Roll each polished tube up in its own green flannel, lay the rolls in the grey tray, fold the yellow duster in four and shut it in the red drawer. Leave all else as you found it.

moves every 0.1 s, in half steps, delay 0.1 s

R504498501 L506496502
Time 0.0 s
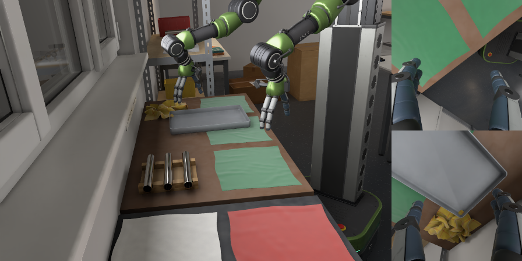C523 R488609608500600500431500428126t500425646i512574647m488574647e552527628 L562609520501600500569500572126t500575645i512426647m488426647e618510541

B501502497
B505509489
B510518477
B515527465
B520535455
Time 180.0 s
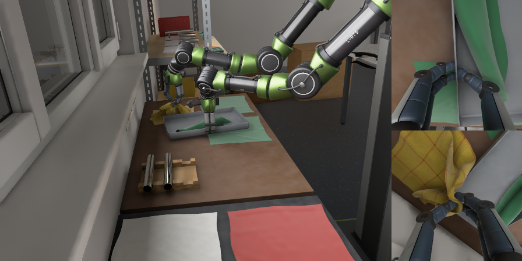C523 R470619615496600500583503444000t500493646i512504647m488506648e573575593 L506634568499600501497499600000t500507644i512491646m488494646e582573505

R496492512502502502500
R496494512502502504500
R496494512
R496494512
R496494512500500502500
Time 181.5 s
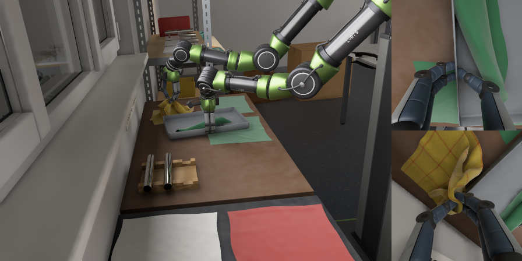C523 R466617623491600500582507443000t500494645i512504647m488506648e570572596 L506634568499600501497499600000t500507644i512491646m488494646e582573505

R496494512
R496494512
R496494512500500504500
R496492512
R496492512
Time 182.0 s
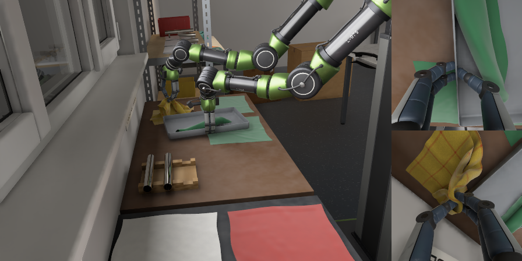C523 R465616626489599500582509443000t500494645i512504647m488506648e570572598 L506634568499600501497499600000t500507644i512491646m488494646e582573505

R496492512500502502500
R496494512500502504500
R504496496500500500500
R506498492500500500500
hold
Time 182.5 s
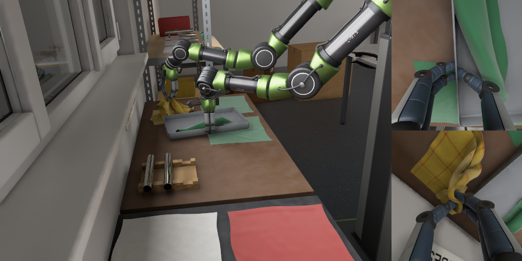C523 R464616627488599500582509443000t500494645i512504647m488506648e569571598 L506634568499600501497499600000t500507644i512491646m488494646e582573505

hold
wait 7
R500500500500500504500
R498502500500500506500
R494508504500500508500
R490512506500500510500
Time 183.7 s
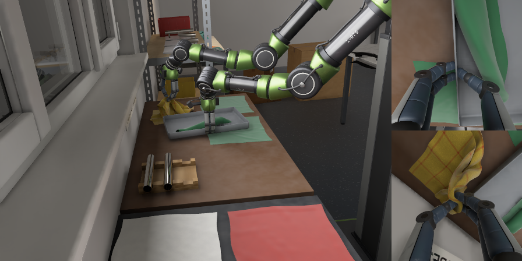C523 R464616627487599500581511443000t500494645i512504647m488506648e570572598 L506634568499600501497499600000t500507644i512491646m488494646e582573505

R484518510500500512500
R482522511500500516500
R478522513499500518500
R478524513499502518500
R480524513499502518500
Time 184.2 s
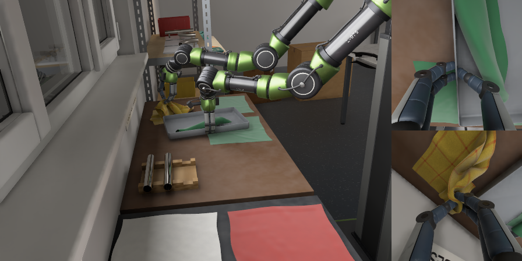C523 R460620629478598499580518443000t500494645i512504647m488506648e571572599 L506634568499600501497499600000t500507644i512491646m488494646e582573505

R480524511500500516500
R484526506500500514500
R486526502500500512500
R490528496
R492528494500500506500
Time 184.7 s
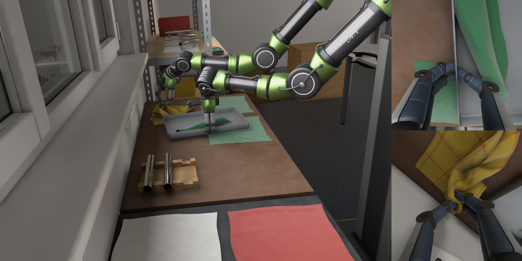C523 R456626631469595499578525442000t500494645i512504647m488506647e571572600 L506634568499600501497499600000t500507644i512491646m488494646e582573505

R494530492500500506500
R494530490
R496528490500500504500
R496524490
R498518492
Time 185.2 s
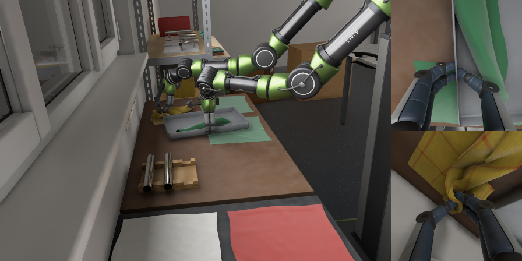C523 R454632630466594499577527442000t500494645i512504647m488506647e570571599 L506634568499600501497499600000t500507644i512491646m488494646e582573505

R498512494500500502500
hold
hold
hold
hold
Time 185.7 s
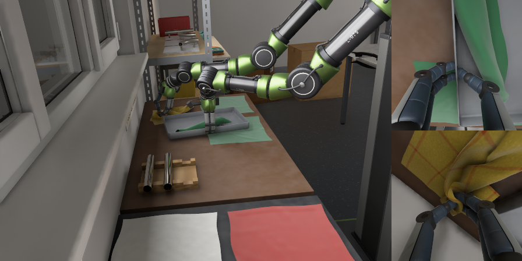C523 R453634629465594499577527442000t500494645i512504647m488506647e569571599 L506634568499600501497499600000t500507644i512491646m488494646e582573505

hold
R502498498t500527483i500480488m500479488
Rt500509493i500496495m500494494
Rt500487499i500515499m500513499
Rt500480501i500516500m500519500
Rt500476502i500523501m500522501
Rt500486502i500520501m500513501
Rt500495500i500517500m500507500
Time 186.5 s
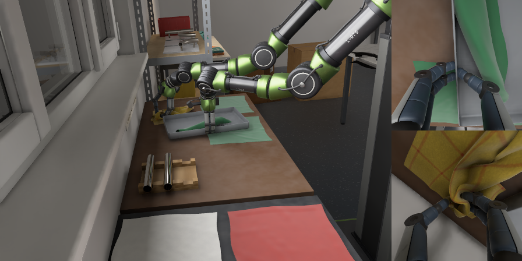C523 R453634629465594499577527442035t500473646i512524646m488526646e569571599 L506634568499600501497499600000t500507644i512491646m488494646e582573505

Ri500512500m500504500
R504498498t500496500i500514500m500505500
R504494498t500496500m500503500
R504488498
R506480498502500498500i500506501
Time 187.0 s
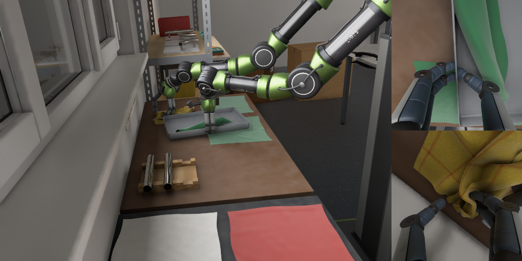C523 R453634629466594498577527442048t500469646i512537645m488531647e569571599 L506634568499600501497499600000t500507644i512491646m488494646e582573505

R504472500502500496500i500503501
R504462500i500500501
R504456500500500494500i500496501
R506454498500500494500i500492500
R508454498500500494500i500492500
